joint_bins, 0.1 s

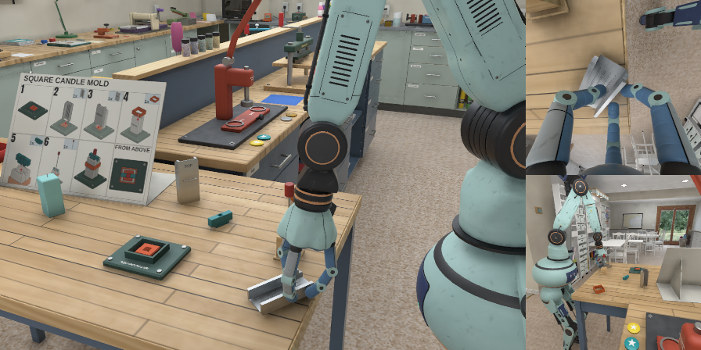R joints -28 19 143 12 5 -127, 263 169 29, 8 12 -99, -80 60 1, 25, tips 0 -20 147, 17 11 146, -17 11 146. Torso joints 288. Base. Camera 75 789 507, 35 -85 -39, -93 -38 0

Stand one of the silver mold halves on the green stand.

128 129 128 131 128 125 45 128 128 128 128 128 128 128 128 128 128 128 128 128
